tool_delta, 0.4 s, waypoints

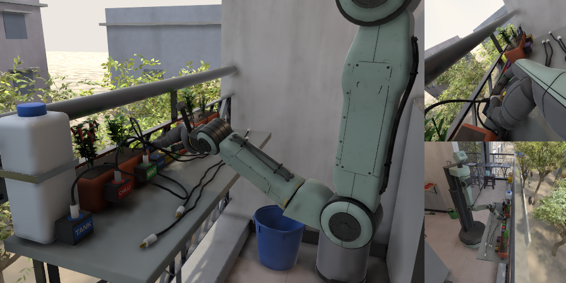R -166 291 965, -88 39 26, 28 -1 96, 1, tips 22 42 129, 24 69 131, 8 54 75, -13 52 67. Base. Camera 371, 0 28 96, 100 0 0

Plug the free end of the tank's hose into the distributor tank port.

R500495507490513504499t501509496i502491496m500500500r500500500 B500500500
